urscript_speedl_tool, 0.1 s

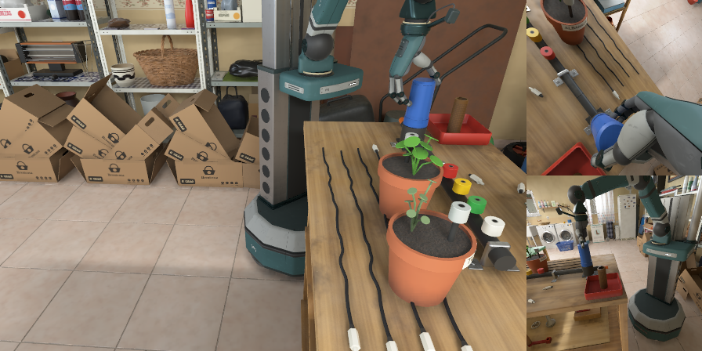R 383 263 863, 60 80 6, -79 60 -9, 65, tips 16 3 125, 21 83 125, 4 84 125. Base. Camera 1249, -1 50 87, 100 1 0

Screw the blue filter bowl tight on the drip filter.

speedl(in_tool([-0.008, 0.001, 0.001, 0.00, 1.28, 1.74]), a=5)
rq_move(122)
set_thumb([-0.018, -0.004, -0.001])
set_index([0.000, 0.000, 0.000])
set_middle([0.000, 0.000, 0.000])
set_base([0.000, 0.000, 0.00])
